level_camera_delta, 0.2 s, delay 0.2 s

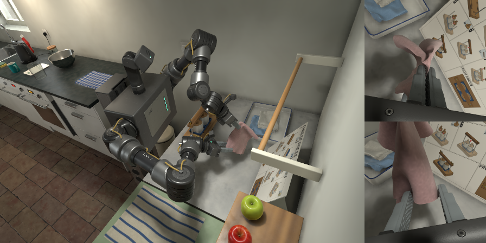R 109 874 754, 87 45 21, 30 -15 -94, 40. L 160 764 787, 56 83 5, 30 -14 -94, 3. Base. Camera 1026, -10 66 75, 99 14 0

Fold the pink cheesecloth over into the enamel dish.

R501499500500500500482 L500500500500500500501 B500500500
